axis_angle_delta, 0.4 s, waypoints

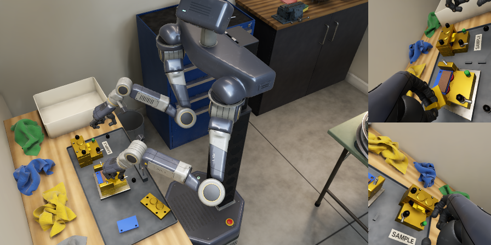R 440 -212 160, 2 -6 -100, 99 -15 3, 25, tips 16 19 107, 16 75 108, 6 43 74, -10 40 66, -21 39 60. L 485 66 146, 0 0 -100, -69 72 0, 7, tips 15 -36 124, 24 -57 126, 6 -58 125, -10 -42 56, -22 -42 51. Base. Camera 638 915 1272, -34 -62 -71, -88 48 0

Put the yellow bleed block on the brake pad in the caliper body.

right position: 0.0 0.0 0.0; gripper: 2.5; index: 0.0 0.0 0.0; middle: 0.0 0.0 0.0; little: 0.0 0.0 0.0
left position: 0.3 -5.8 -0.2; rotation: 0.00 -0.01 1.00 29.2; gripper: 0.0; thumb: 0.2 -1.1 -0.4; index: -0.2 0.6 -0.2; middle: 0.0 0.5 -0.2; ring: 0.0 0.0 0.0; little: 0.0 0.0 0.0
base: 0.0 0.0 0.0
